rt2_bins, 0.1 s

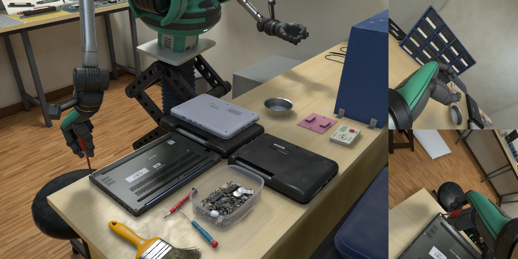R 131 -630 88, 17 9 -98, -98 -3 -18, 10, tips 16 33 124, 24 58 125, 6 56 125, -10 43 56, -22 42 51. L 363 212 207, 37 -93 -2, -93 -36 -3, 42, tips 15 -18 124, 23 -75 126, 6 -75 125, -10 -40 66, -21 -39 60. Base. Camera 765 -1092 584, -47 72 -51, 84 54 -2

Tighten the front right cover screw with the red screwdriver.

0 128 128 128 129 129 98 253 128 128 128 128 128 128 128 128 128 128 128 128 128 128 128 128 128 128 128 128 128 143 128 128 128 128 128 128 128 128 128 128 128 128 128 128 128 128 128 128
